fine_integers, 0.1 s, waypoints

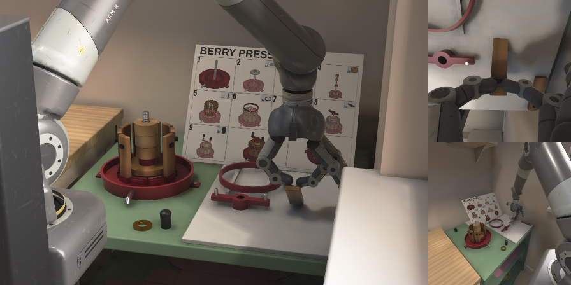R 513 -357 81, 1 -2 -100, 1 -100 2, 5, tips 0 -16 158, 30 111 167, 0 12 160, -30 111 167. Base. Camera -818 -510 683, 91 22 -36, 24 -97 1
51279,-35740,8065,31204,158,106,493,0,-1606,15756,3034,11099,16744,0,1218,15972,-3034,11134,16700,0,0,0

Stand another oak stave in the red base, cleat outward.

51283,-35745,9852,31219,174,57,163,0,-1460,15686,3034,11109,16735,0,1054,15861,-3034,11096,16725,10,1,3
